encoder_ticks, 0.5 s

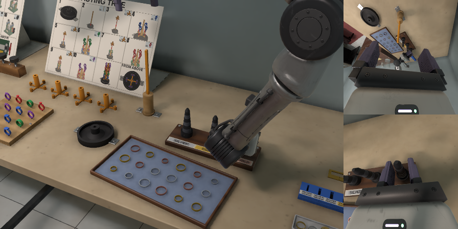R joints -21 41 -66 74 -89 -66 -32, 113 -351 75, 89 -11 -44, -11 -99 2, 33. L joints 23 20 -62 118 46 -102 117, 279 13 319, -20 -18 -96, 67 -74 0, 94. Torso joints 727. Base. Camera -669 -430 670, 77 27 -57, 34 -94 0
1805,2517,1301,2885,1036,1296,1679,33,2309,2281,1338,3392,2572,891,3379,94,727,0,0,2048

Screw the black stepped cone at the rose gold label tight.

1856,2651,1305,3128,1653,1568,1225,33,2310,2281,1338,3392,2572,891,3379,94,727,0,0,2048
